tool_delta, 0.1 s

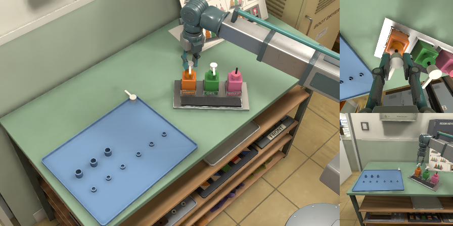R 82 1038 1080, -2 100 0, 92 1 38, 24. Base. Camera 1184, 1 77 63, 100 -1 0

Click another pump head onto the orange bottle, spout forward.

R500499515500500500490
